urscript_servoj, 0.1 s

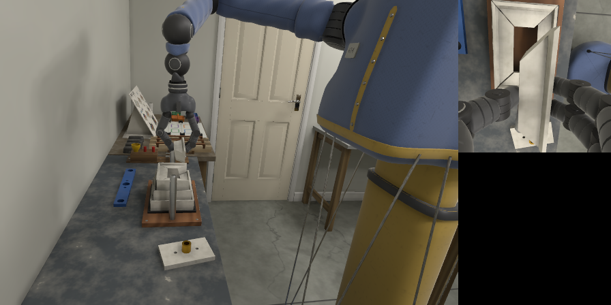R joints 104 43 -118 122 -69 2 -13, 616 -221 239, -5 1 -100, -100 2 5, 28, tips 0 -25 175, 15 25 177, -15 25 178. Torso joints 899. Camera 671 725 551, -22 -92 -33, -97 20 9
servoj([1.8164, 0.7521, -2.0608, 2.1212, -1.2125, 0.0393, -0.2236])
rq_move(208)
set_thumb([0.000, -0.025, 0.175])
set_index([0.015, 0.025, 0.177])
set_middle([-0.015, 0.025, 0.178])
set_torso([0.899])

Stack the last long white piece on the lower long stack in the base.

servoj([1.7846, 0.8034, -2.0866, 2.1300, -1.2067, -0.0041, -0.2692])
rq_move(233)
set_thumb([0.000, -0.001, 0.165])
set_index([0.015, 0.006, 0.171])
set_middle([-0.015, 0.005, 0.170])
